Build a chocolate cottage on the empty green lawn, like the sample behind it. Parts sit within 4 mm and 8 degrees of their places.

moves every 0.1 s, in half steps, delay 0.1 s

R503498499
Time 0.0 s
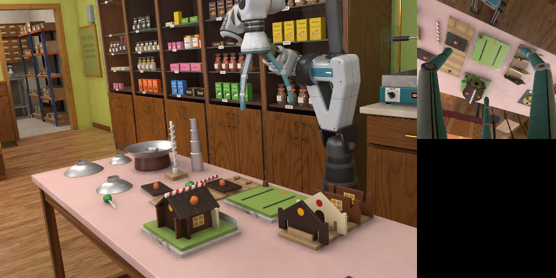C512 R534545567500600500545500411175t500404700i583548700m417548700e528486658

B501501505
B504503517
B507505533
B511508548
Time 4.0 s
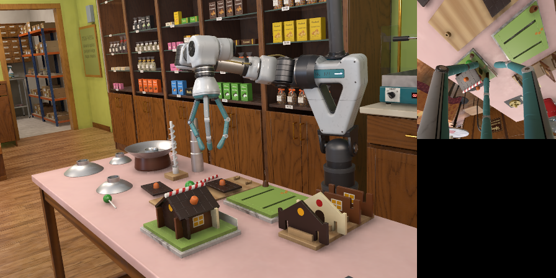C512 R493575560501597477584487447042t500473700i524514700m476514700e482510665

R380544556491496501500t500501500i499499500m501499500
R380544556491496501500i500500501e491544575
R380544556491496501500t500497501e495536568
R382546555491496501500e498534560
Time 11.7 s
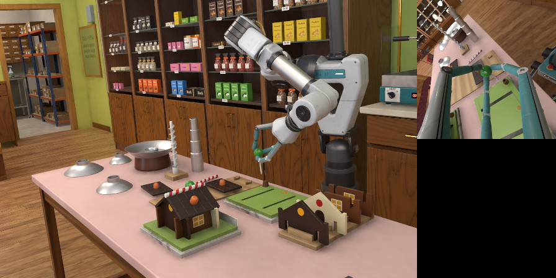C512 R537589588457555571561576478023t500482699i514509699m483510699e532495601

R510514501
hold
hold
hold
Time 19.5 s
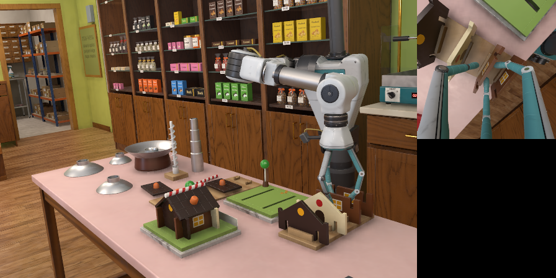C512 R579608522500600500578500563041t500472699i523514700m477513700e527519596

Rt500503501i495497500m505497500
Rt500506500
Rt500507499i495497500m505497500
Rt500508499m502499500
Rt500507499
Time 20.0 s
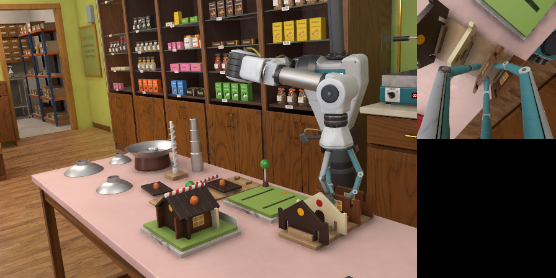C512 R579608522500600500578500563028t500479699i518511700m482510699e527519596

Rt500506499
Rt500506499
Rt500506499
Rt500506500
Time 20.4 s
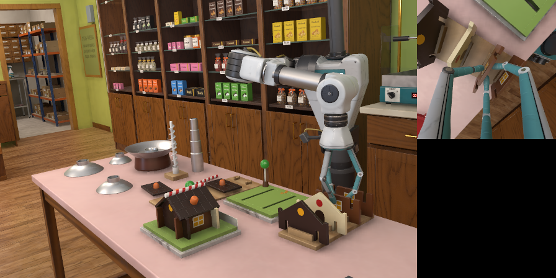C512 R579608522500600500578500563022t500488698i517510700m483510699e527519596

Rt500506499
Rt500506499
Rt500507498i500499500m500499500
Ri500497500m501497500
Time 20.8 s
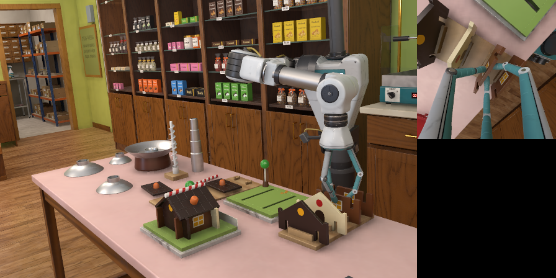C512 R579608522500600500578500563019t500493697i517511700m483511700e527519596

Ri500496499m501496500
R504486501i500494498m501494499
R502462501i500493498m501493498
R498428506499504502500m501492498
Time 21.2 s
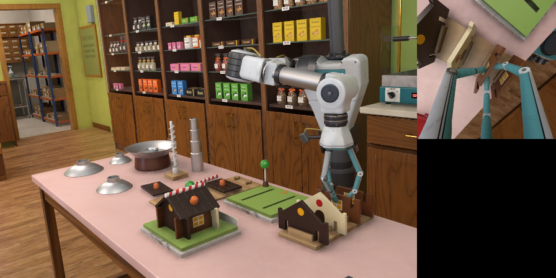C512 R579608522500600500578500563019t500494698i518511699m483511700e527519596

R489396513499512502500
R476392530497526501500e470436537
R460410548497544501500e453436550
R445444562497556501500e442448559
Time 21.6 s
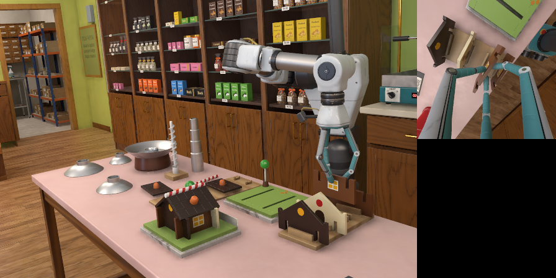C512 R576593524500600499583501556019t500493698i518510699m483509699e525512599

R438476571497564501500e436462564
R437498573497566501500
R437512574497568501500
R437514573497566501500
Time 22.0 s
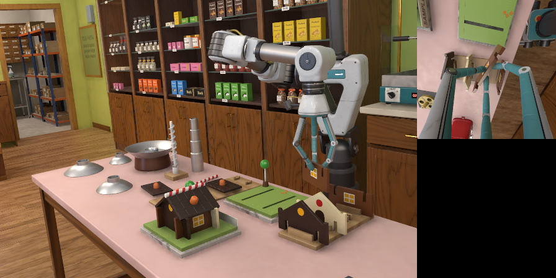C512 R566589535498600497597502523019t500493698i518510699m483509699e515504609

R437516573497566501500e442486570
R437516573497566501500e446486571
R437518573498568499500e448490572
R437518573496568499500e449494574
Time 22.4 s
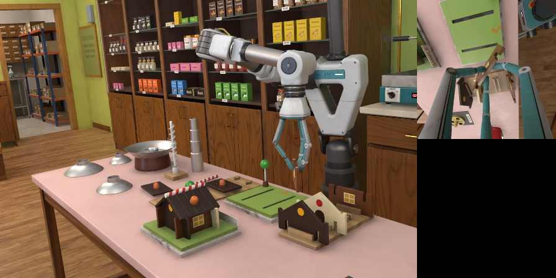C512 R555592547497600496599503486019t500493698i518510699m483509699e505501621

R435518572496568499500e450496579
R435516572496566501500e455498578
R437518573496566501500e456502580
R438518571496566501500e460502580
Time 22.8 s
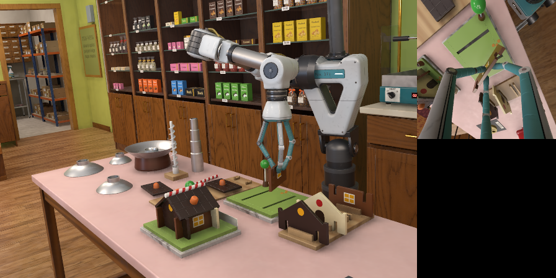C512 R543595559496600495586501449019t500493698i518510699m483509699e496500634

R438518571496566499500
R447522561496556499500
R465536544498540499500
R482536524499522502500
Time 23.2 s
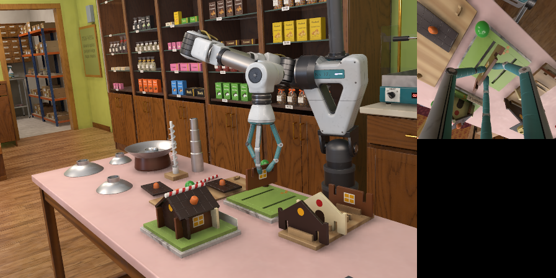C512 R533599570495600494564499423019t500493698i518510699m483509699e490501647

R494526511
hold
hold
R502498501500500500500
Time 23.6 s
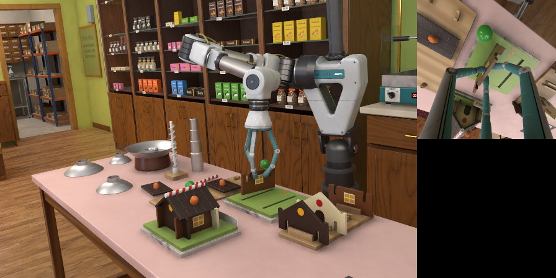C512 R532603572494600494558499419019t500493698i518510699m483509699e488503649

hold
R503498499
R503502499499498502500
R501506498499496504500
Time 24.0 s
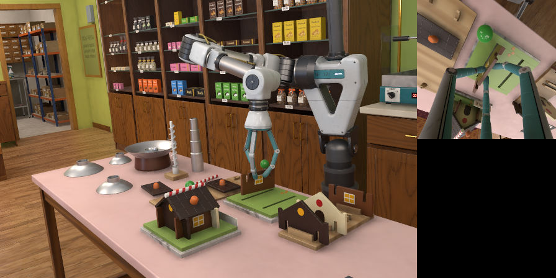C512 R531603572494600494558499419019t500493698i518510699m483509699e488503649

R501512498
R502512501499498504500
R506510502
R509506505
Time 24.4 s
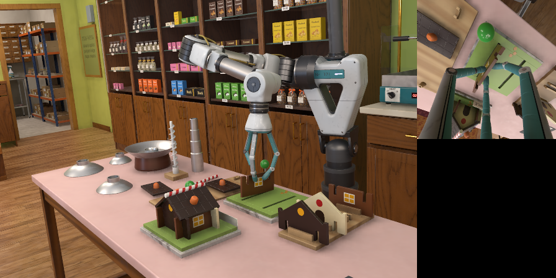C512 R531605572492599494560500420019t500493698i518510699m483509699e488504648

hold
R504500501503500499500
R497502497506500494500
R494506492511500487500
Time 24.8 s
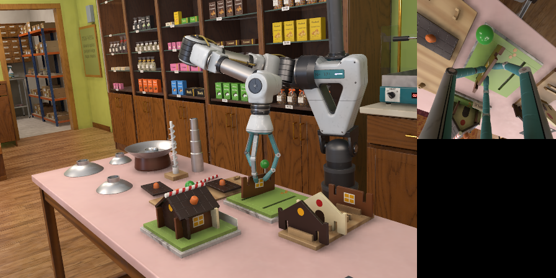C512 R532606572492600494560500420019t500493698i518510699m483509699e488505648

R494510494e496512501
R494510494505500491500e497506501
Re497506503
hold
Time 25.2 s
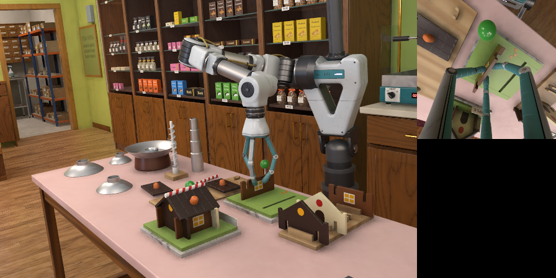C512 R531608571498600499560500420019t500493698i518510699m483509699e488506647

hold
hold
Rt500505498i500500501m500501500
Rt500502499i500500501
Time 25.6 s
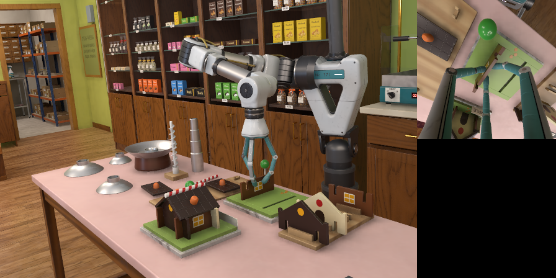C512 R530608571499600499560500420019t500493698i518510699m483509699e488506647

Rt500499500i501500500m499500500
Rt500498500
Rt500498500i502500499m498499500
Rt500498500i503501500m497501500
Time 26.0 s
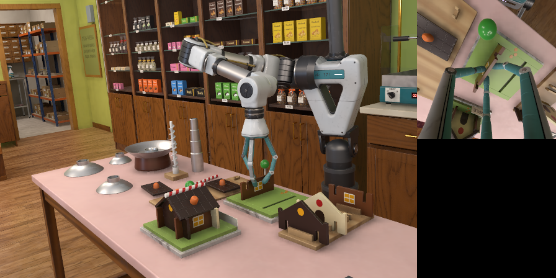C512 R530608571499600499560500420021t500491698i518511699m482510699e488506647

Rt500492501i506503500m495503500
Rt500484501i508504500m493505500
Rt500486501i505503500m495503500
Ri501501500m499501500
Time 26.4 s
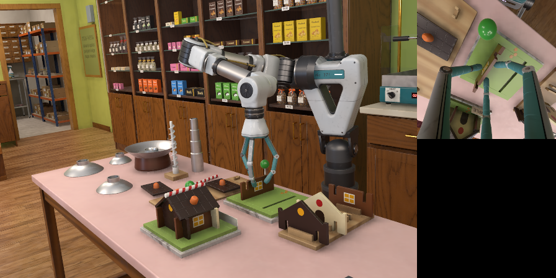C512 R530608571499600499560500420041t500478699i526514699m475514700e488506647

R504492501i498499500m502499500
R504472501t500499500
R509448497500506500500i498499500
R528428484500518500500
